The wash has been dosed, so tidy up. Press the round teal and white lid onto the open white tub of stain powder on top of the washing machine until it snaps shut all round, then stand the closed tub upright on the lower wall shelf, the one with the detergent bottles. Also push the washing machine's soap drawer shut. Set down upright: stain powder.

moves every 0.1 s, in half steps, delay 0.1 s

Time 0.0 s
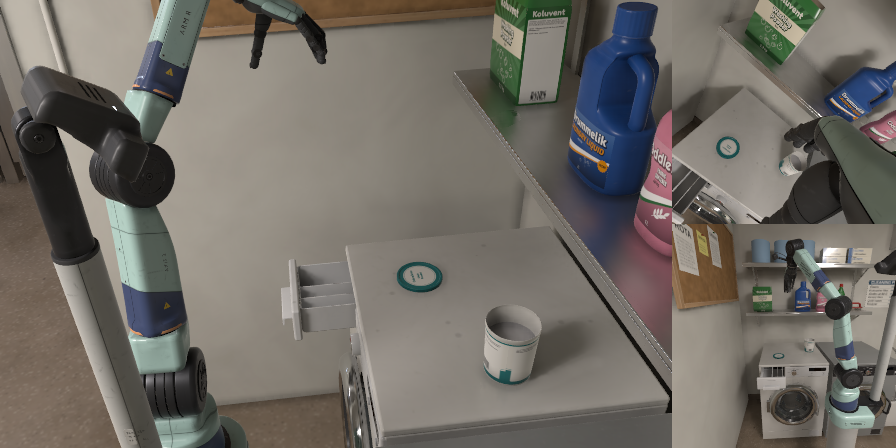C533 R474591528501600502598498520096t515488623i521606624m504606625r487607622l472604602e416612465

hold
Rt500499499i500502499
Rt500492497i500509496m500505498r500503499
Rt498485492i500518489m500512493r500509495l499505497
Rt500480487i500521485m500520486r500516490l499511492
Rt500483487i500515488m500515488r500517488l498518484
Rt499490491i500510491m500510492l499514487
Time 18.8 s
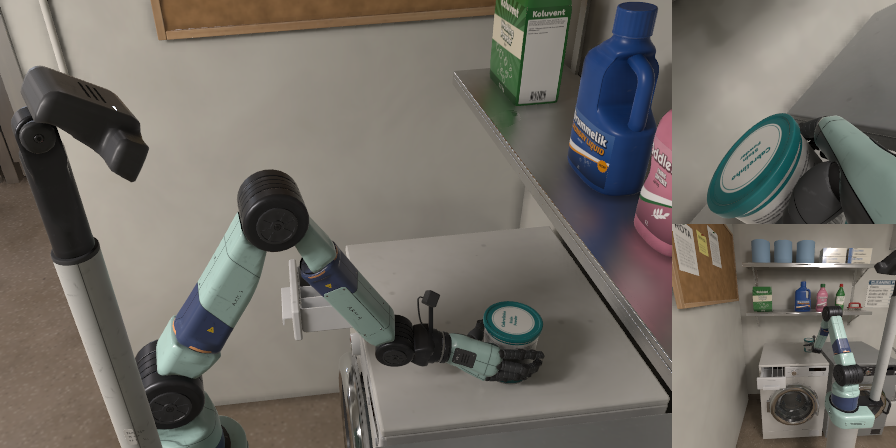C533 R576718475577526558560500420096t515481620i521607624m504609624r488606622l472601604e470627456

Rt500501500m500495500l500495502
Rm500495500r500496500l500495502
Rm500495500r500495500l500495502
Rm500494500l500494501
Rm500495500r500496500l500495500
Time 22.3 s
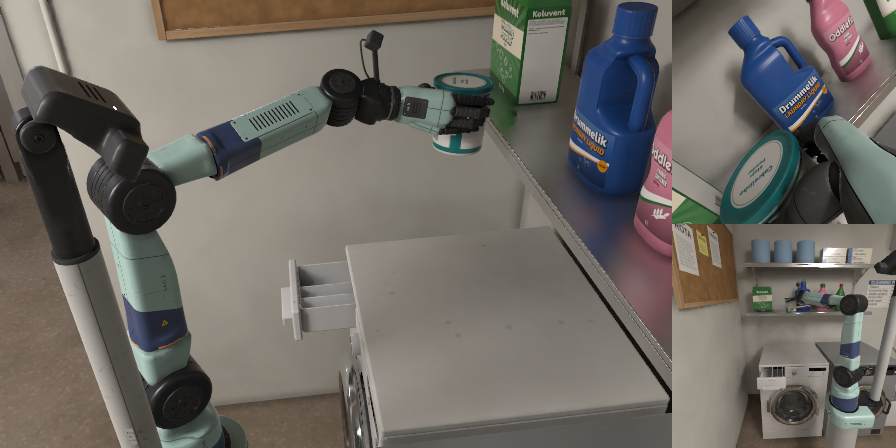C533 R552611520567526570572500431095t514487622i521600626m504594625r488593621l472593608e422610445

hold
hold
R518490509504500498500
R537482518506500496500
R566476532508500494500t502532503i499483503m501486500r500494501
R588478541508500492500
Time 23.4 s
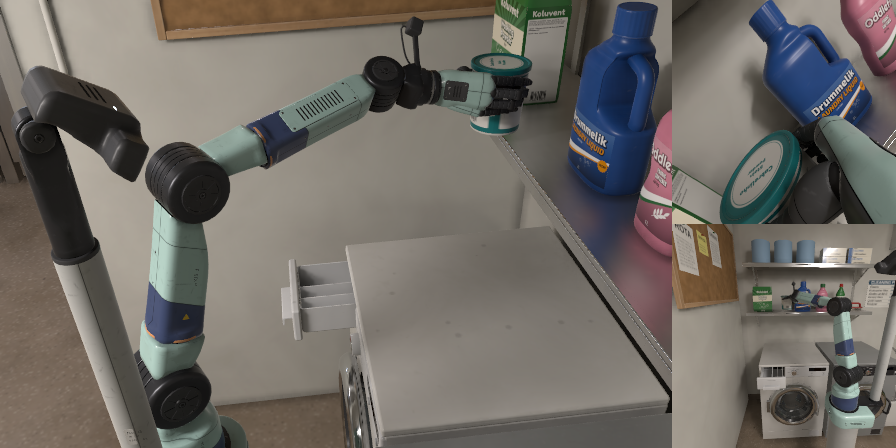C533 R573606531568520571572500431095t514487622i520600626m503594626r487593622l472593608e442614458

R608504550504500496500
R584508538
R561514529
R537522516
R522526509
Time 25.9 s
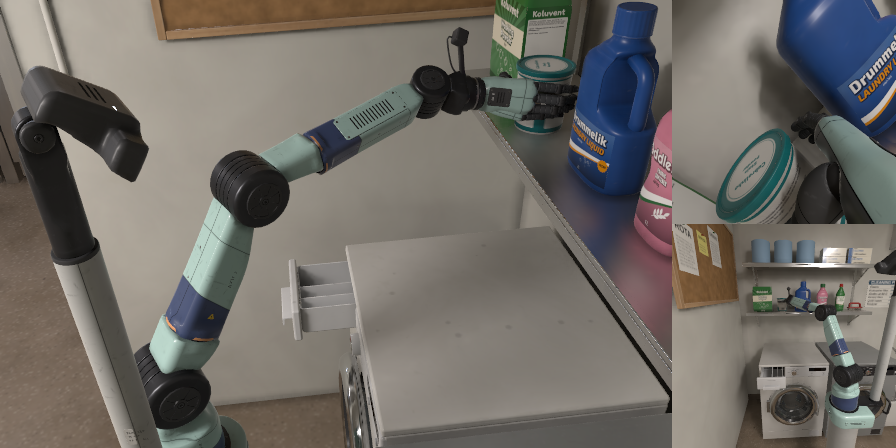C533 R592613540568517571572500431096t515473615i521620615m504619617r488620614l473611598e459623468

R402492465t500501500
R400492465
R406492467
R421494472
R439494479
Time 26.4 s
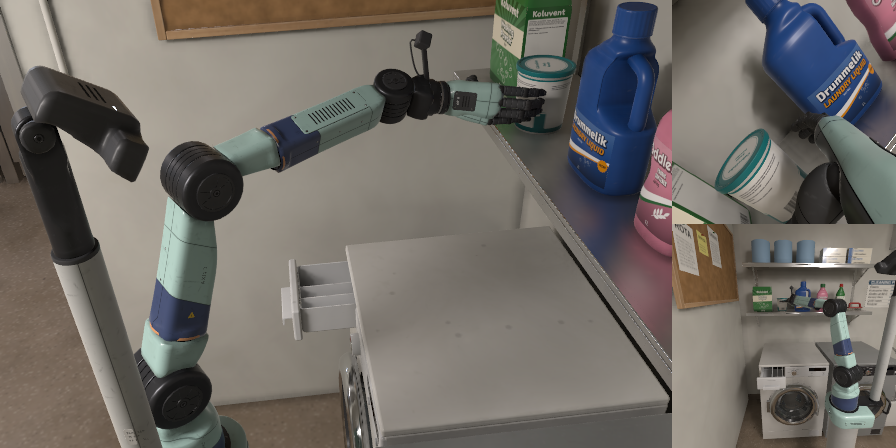C533 R576612535568517571572500431096t515475615i521619615m504620617r488620614l473611597e442614460

R461498486
Rl499503497
hold
hold
hold
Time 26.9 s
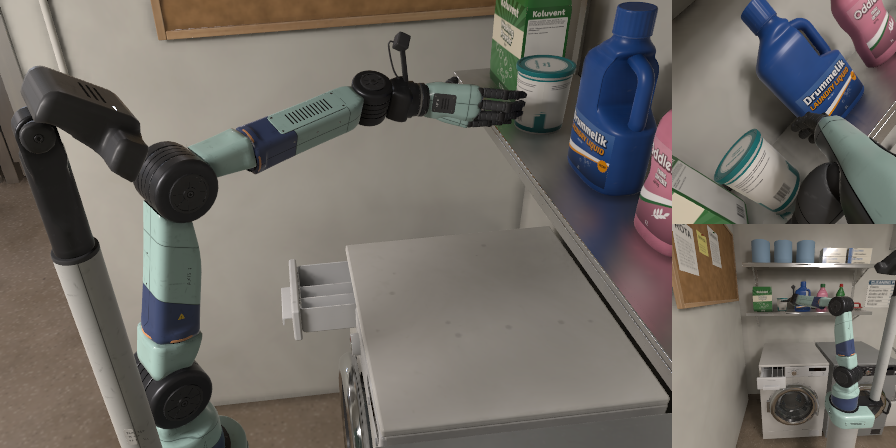C533 R566611531568517571572500431096t515475615i521619615m504620617r488620614l473611597e435612455

R482512503494498500500
R462528504488496499500
R431550508480492497500
R411566511474490497500
R393580514470486496500
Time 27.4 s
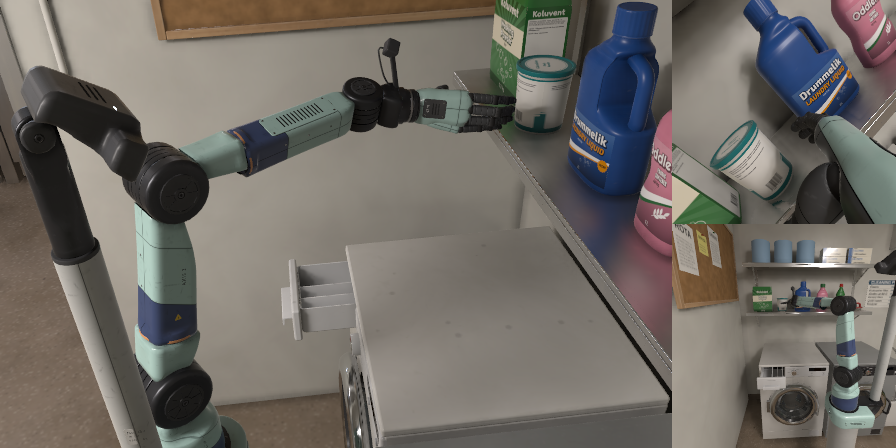C533 R560616532567521572574495433096t515475615i521619615m504620617r488620614l473611597e432611454

R383588514468486498500
R379592516466484498500
R377592516464484498500
R377592516464486498500
R375592515464486496500l499503497
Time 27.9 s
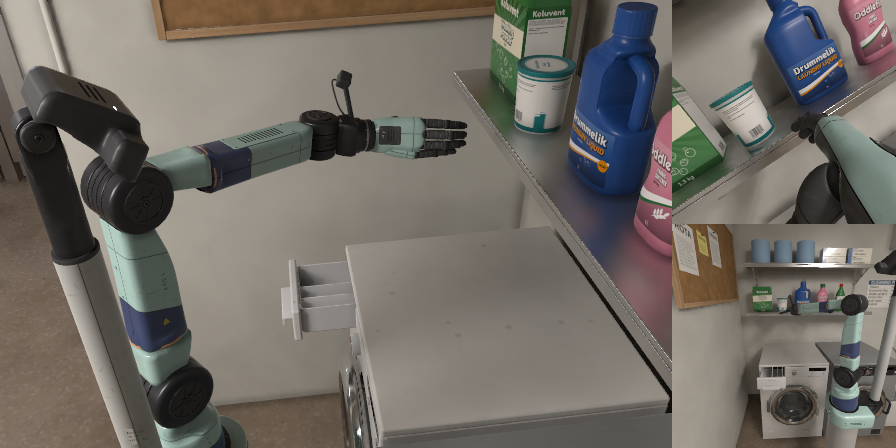C533 R541631534561533572579482441096t515475615i521619615m504620617r488620614l473611597e421610444

R375594515464486496500
R377594516464484496500
R377594518464484498500
R377594518464484498500
R377592518464484498500
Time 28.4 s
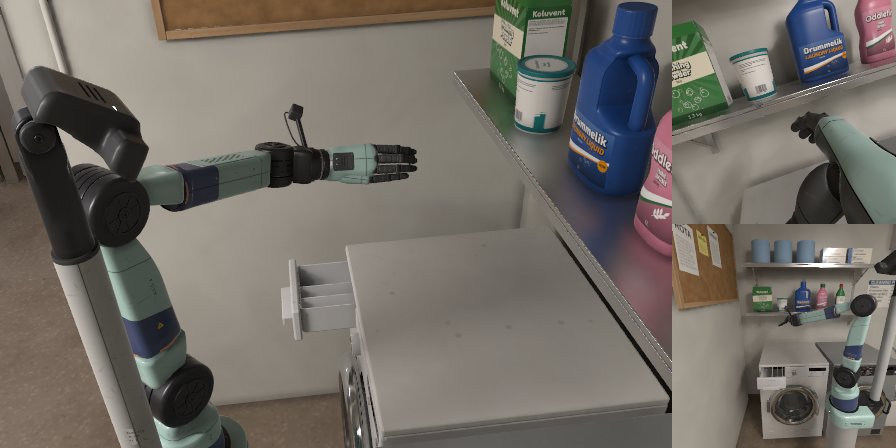C533 R515651537555549567583466456096t515475615i521619615m504620617r488620614l473612597e414610436

R377594518464484498500
R377592518464486498500
R377594518464486498500
R377594518464486498500
R375594517464484498500
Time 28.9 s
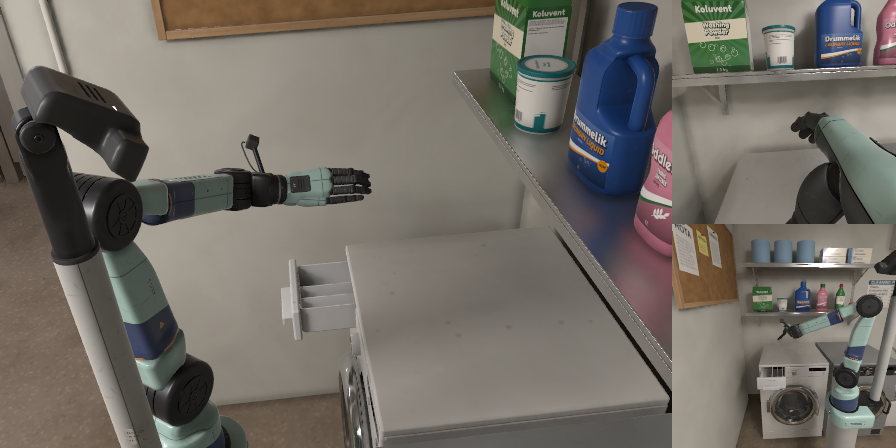C533 R493667539551562560586457472096t515475615i521619615m504620617r488620614l473612597e412610433

R375594517464484498500
R375594517464484496500l499503497
R377594518464484496500
R379596518464484498500
R383600518464486498500
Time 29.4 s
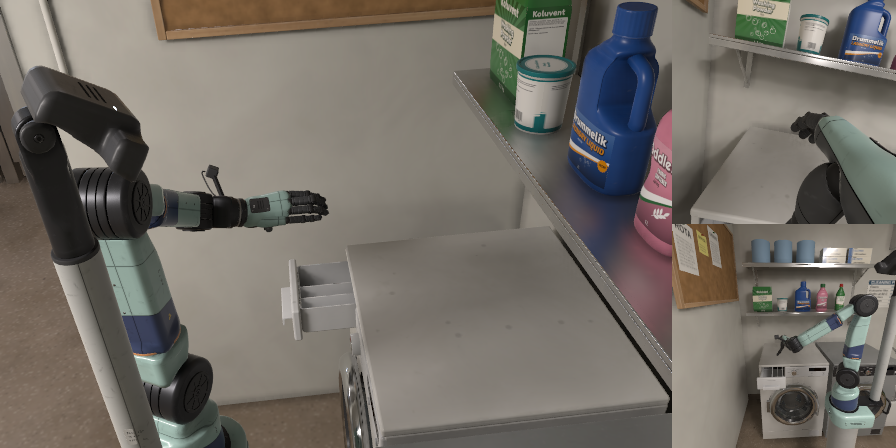C533 R467687542547574548586450493096t515475615i521619615m504620617r488620614l473612597e416610437

R389606520466486498500
R397616521468486498500
R407624523468486498500
R421632524470488498500e532532654
R433640524472488499500
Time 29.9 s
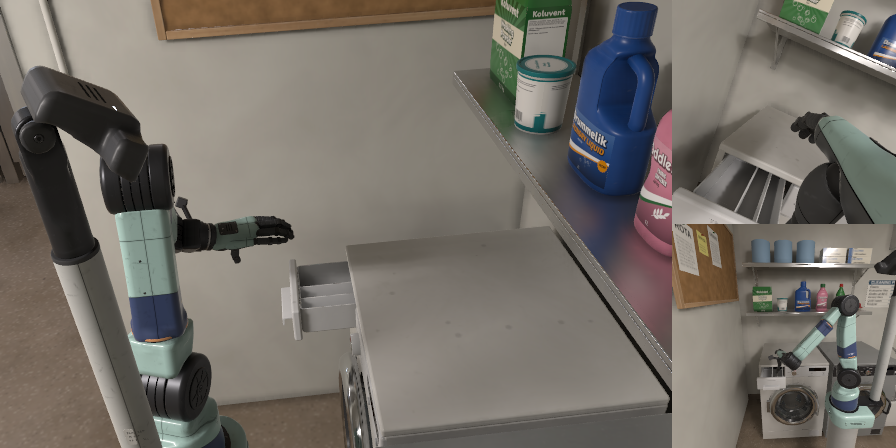C533 R449705545544582537585449510096t515475615i521619615m504620617r488620614l473612597e421611456

R447646525476490499500
R459650526478490499500
R469652526480492499500
R477654525480492499500l499503497e506594653
R483648523482492499500e503598638
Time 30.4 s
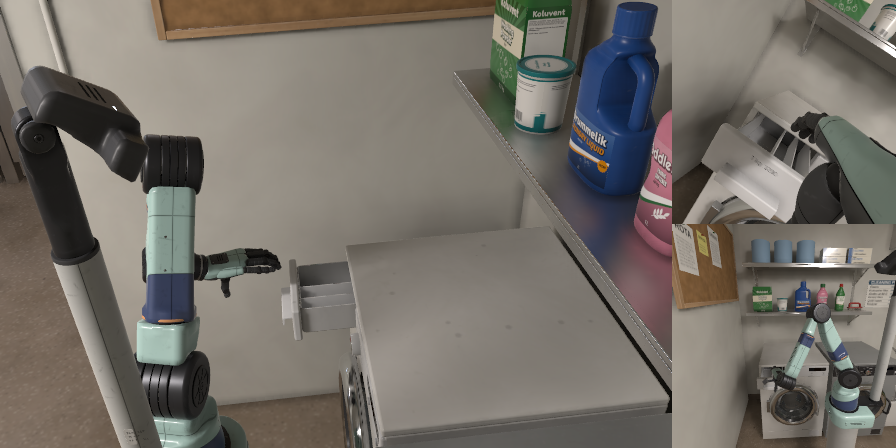C533 R438735550544586525583451525096t515475615i521619615m504620617r488620614l473612597e425621487

R485636521484492499500e500596620
R487612517488494499500e497584594
R489586513490496499500
R494556508
hold
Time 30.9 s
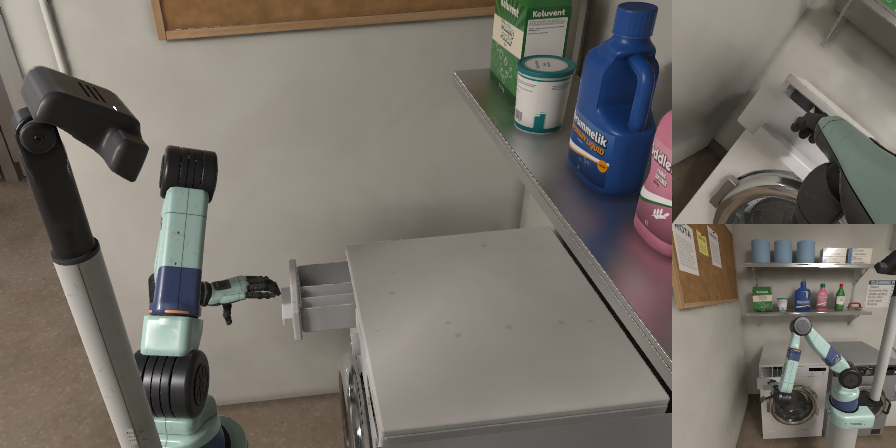C533 R435758553544588518582452533096t515475615i521619615m504620617r488620614l473612596e424638509

hold
hold
hold
hold
R520500503l499503497
R540500504
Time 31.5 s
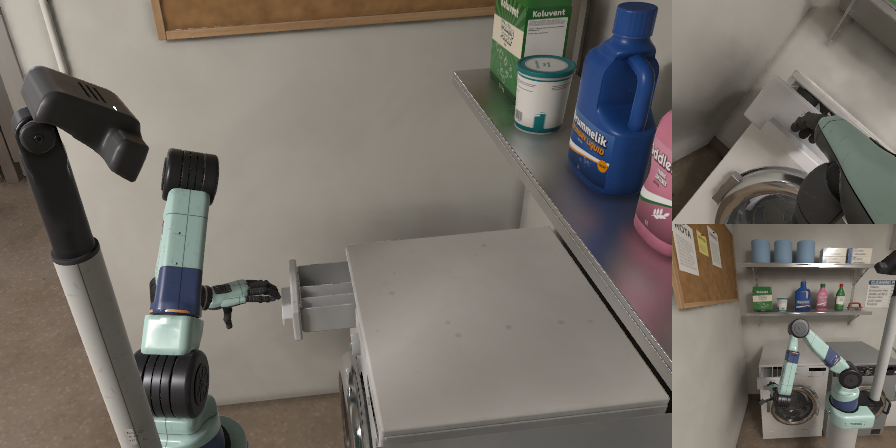C533 R435761553544588518582453533096t515475615i521619615m504620617r488620614l473612596e424641512

R562500507
R576498508
R594500509
R612500510r499501499
R624500511e559492477
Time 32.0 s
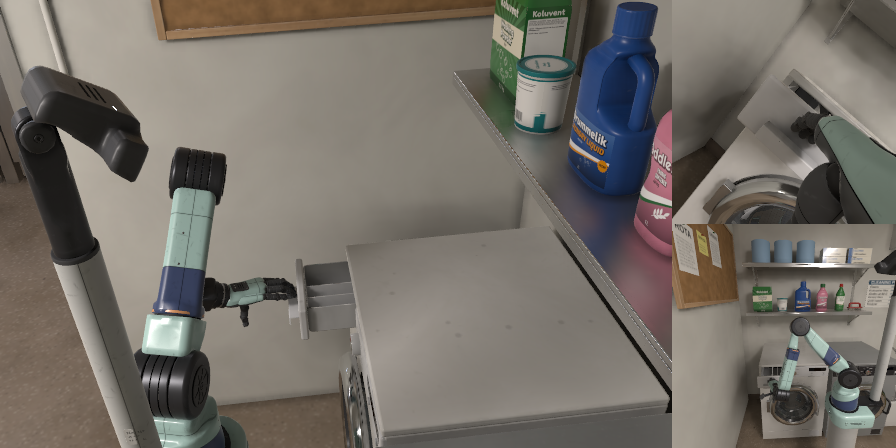C533 R448761555544588518582453533096t515475615i521619615m504620617r488619614l473613596e428640510

R628500511
R622498510r499502499
R608498510
R588498509l499503497
R568500506
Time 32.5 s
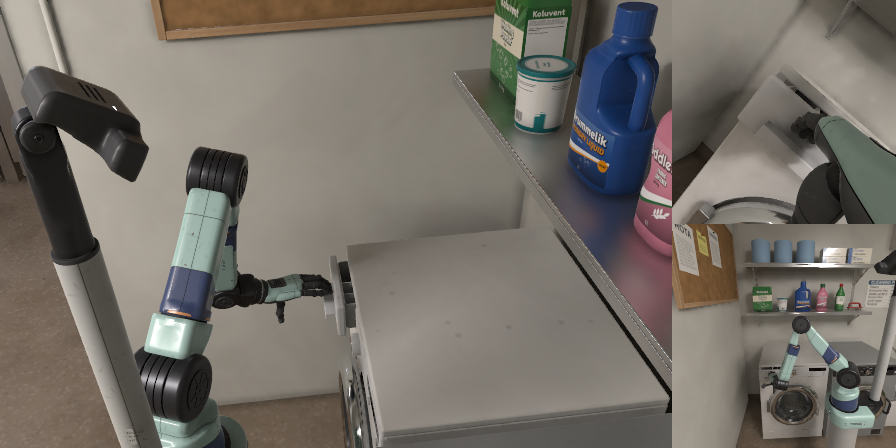C533 R470761557544588517582453533096t515475615i521619615m504620617r488619614l473613596e439639507

R556500505r499503499
R546500504
R534500502r499503498
hold
Rr500503499
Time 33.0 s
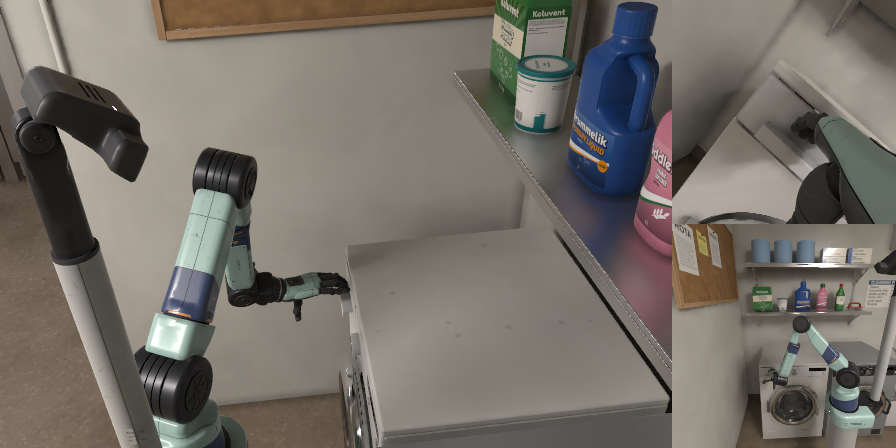C533 R479761558544588517582453533096t515475615i521619615m504620617r488619614l473613596e443639505

hold
Rr499506498
hold
R502500500r498508497l499503497
R488492499r497508497
R468482498r497509496e493482486
R440466495r497509496
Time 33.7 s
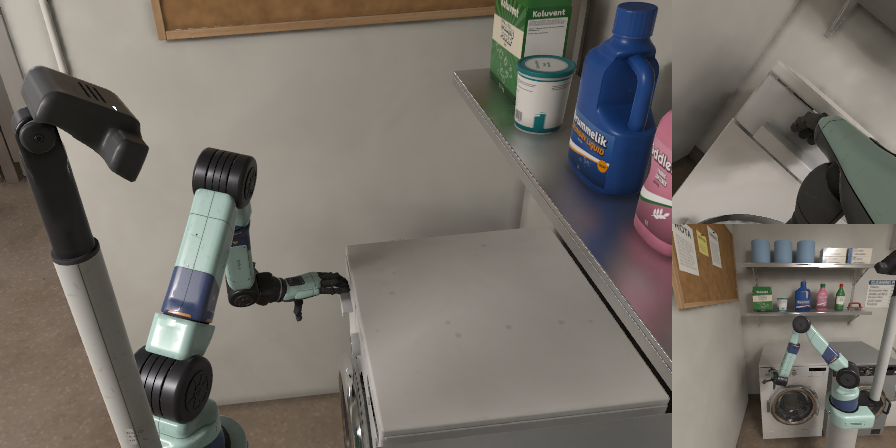C533 R479760558545588517581452533096t515475615i521619615m504620617r488619614l473613596e442639505

R418456494500498502500r499504498
R406450491r501497501
R408450491r502495502
R420456492
R436464493
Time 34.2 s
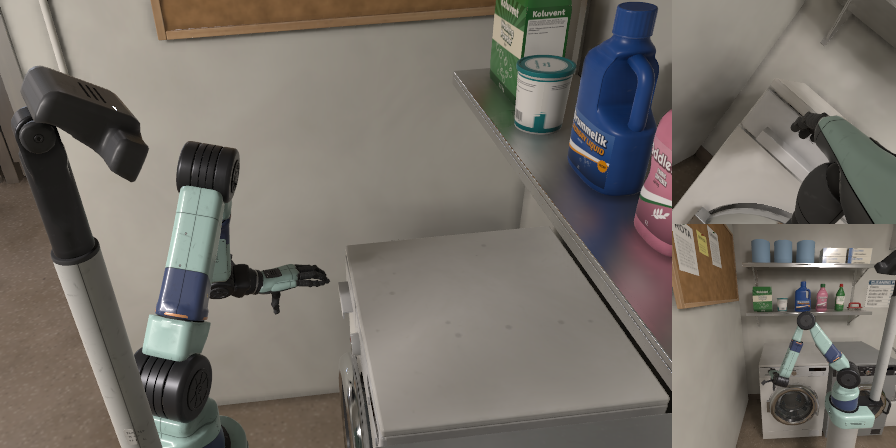C533 R464752557544588518581453534096t515475615i521619615m504620617r487622612l472613596e436633501

R460478496l499503497
hold
hold
R498498500
hold
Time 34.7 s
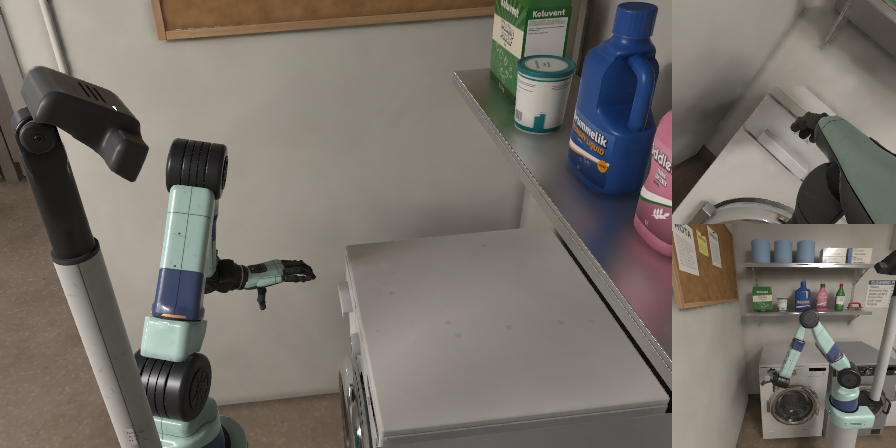C533 R458748556544588518582453534096t515475615i521619615m504620617r488621613l472613596e432630498

hold
hold
hold
hold
hold
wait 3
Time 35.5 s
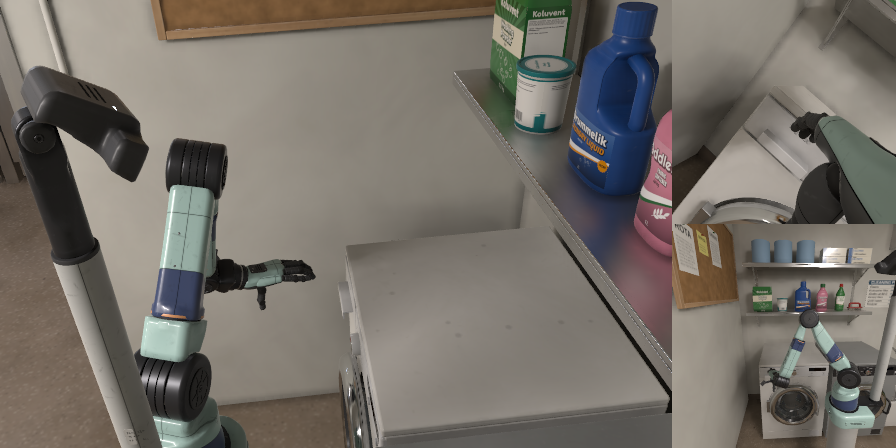C533 R458748556544588518582453534096t515475615i521619615m504620617r488621613l472614595e432630498

hold
hold
hold
hold
hold
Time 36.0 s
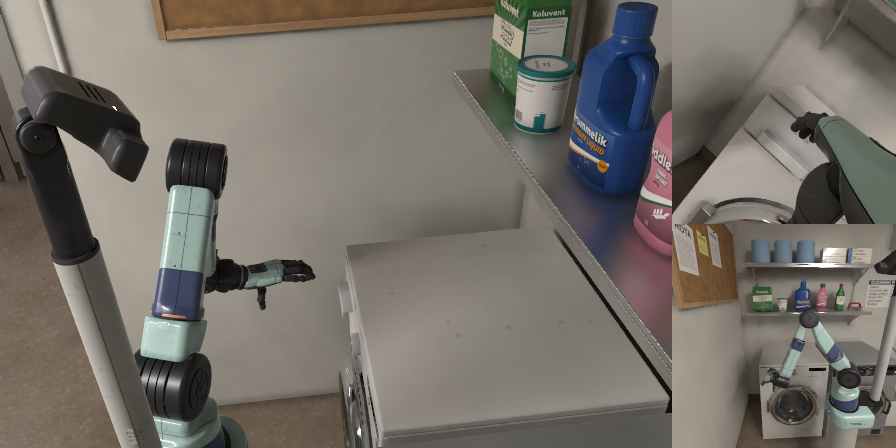C533 R458748556544588518582453534096t515475615i521619615m504620617r488621613l472614595e432630498

done
